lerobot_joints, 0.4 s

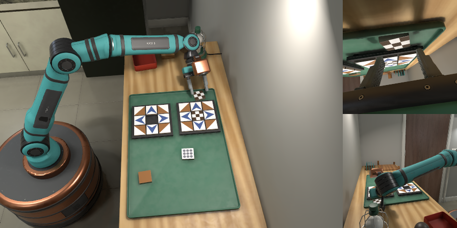R joints -18 28 76 -49 82 101, 931 112 906, 22 -71 -67, 96 29 0, 62. Camera 843 -811 1935, -3 61 -80, 100 1 -3
{"j1.pos": -18.2, "j2.pos": 27.8, "j3.pos": 75.6, "j4.pos": -48.7, "j5.pos": 81.9, "j6.pos": 101.5, "grip.pos": 57}

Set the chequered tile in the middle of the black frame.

{"j1.pos": -18.2, "j2.pos": 28.0, "j3.pos": 77.0, "j4.pos": -48.9, "j5.pos": 80.8, "j6.pos": 102.6, "grip.pos": 57}
